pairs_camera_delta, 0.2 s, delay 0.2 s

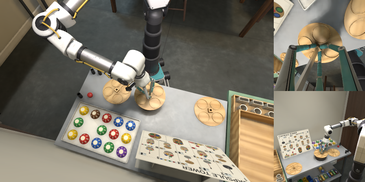R 66 16 870, 27 47 84, -17 -84 52, 17, tips 0 -19 199, 7 4 197, -14 9 199. Base. Camera 879, -1 -41 -91

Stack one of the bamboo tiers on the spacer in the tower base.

position x=+0 y=+0 z=+1 rotation rx=+0.0 ry=+0.0 rz=+0.0 grip=+7 thumb thumb_x=+0 thumb_y=-3 thumb_z=+0 index index_x=+3 index_y=+2 index_z=+0 middle middle_x=-3 middle_y=+2 middle_z=+0
